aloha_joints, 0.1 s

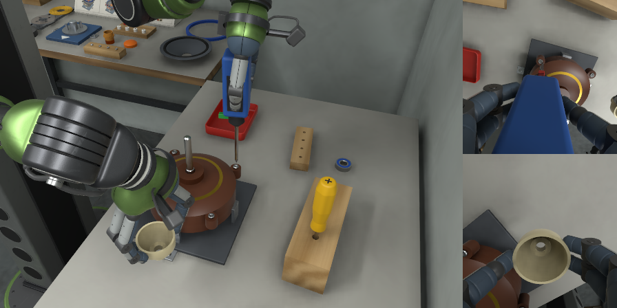R joints 17 -7 114 39 -95 112, 432 -253 117, 0 1 -100, -51 -86 -1, 47, tips 0 -32 144, 12 32 147, -12 32 147. L joints -23 17 108 36 -101 139, 484 -30 240, -10 -2 -100, 17 -99 0, 35, tips 0 25 144, 12 -27 146, -12 -27 146. Torso joints 710. Base. Camera 652 -562 597, -24 71 -66, 95 32 0
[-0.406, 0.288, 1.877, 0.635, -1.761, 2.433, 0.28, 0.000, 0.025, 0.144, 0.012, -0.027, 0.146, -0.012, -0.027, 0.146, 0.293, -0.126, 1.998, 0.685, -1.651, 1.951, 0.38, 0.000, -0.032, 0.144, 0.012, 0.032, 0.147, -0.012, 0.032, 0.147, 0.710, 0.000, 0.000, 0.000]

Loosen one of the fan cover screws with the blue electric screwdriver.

[-0.406, 0.288, 1.878, 0.634, -1.763, 2.435, 0.16, 0.000, -0.014, 0.122, 0.012, 0.009, 0.130, -0.012, 0.009, 0.130, 0.404, -0.097, 1.844, 0.695, -1.620, 1.785, 0.26, 0.000, -0.002, 0.133, 0.012, 0.006, 0.139, -0.012, 0.005, 0.138, 0.710, 0.000, 0.000, 0.000]
